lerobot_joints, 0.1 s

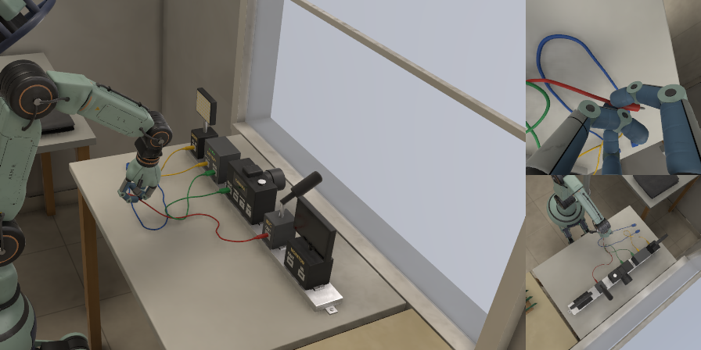R joints -13 -2 115 11 60 -117, 345 130 49, -14 19 -97, -56 80 23, 14, tips 0 28 101, 8 1 128, -10 1 130. Torso joints 64. Base. Camera 25 -1316 1071, 37 77 -53, 92 -37 10
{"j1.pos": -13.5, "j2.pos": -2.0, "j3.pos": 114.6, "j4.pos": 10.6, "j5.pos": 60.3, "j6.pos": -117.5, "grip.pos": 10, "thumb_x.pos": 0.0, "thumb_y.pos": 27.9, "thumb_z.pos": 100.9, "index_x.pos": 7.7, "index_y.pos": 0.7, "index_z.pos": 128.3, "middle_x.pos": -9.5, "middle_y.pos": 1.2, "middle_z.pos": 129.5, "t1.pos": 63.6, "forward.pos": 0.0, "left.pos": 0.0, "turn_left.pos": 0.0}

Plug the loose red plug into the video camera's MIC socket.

{"j1.pos": -11.8, "j2.pos": -3.2, "j3.pos": 115.0, "j4.pos": 9.6, "j5.pos": 56.0, "j6.pos": -106.6, "grip.pos": 0, "thumb_x.pos": 0.0, "thumb_y.pos": 27.8, "thumb_z.pos": 100.9, "index_x.pos": -4.0, "index_y.pos": 0.6, "index_z.pos": 119.9, "middle_x.pos": -0.4, "middle_y.pos": 1.0, "middle_z.pos": 125.2, "t1.pos": 63.6, "forward.pos": -0.1, "left.pos": 0.0, "turn_left.pos": 0.0}
